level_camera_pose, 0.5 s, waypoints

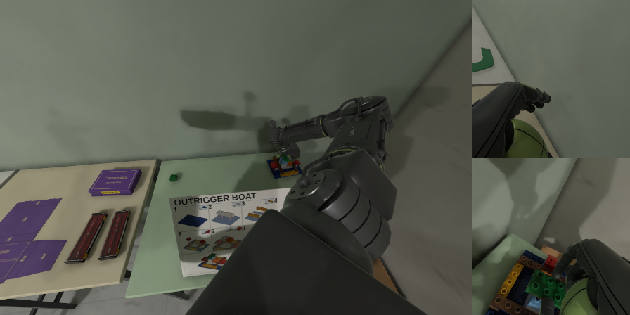R 252 605 588, -6 98 21, 98 1 21, 16, tips 17 25 107, 17 67 108, 6 45 63, -10 42 56, -22 42 51. L -529 134 150, 23 37 90, 97 -4 -23, 96, tips 15 12 123, 21 -106 124, 4 -106 125, -13 -107 122, -28 -104 102. Base. Head -50 46. Camera 690, 0 72 69, 100 0 0
R563651397494598521598501521016t500500500i500500500m500500500r500500500l500500500 L368533288523537590597496477096t500500500i500500500m500500500r500500500l500500500 B500500500 E500500

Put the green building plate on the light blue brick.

R563653397496598517598500519001t500506497i501493497m500499501 L368533287523537590597496477096
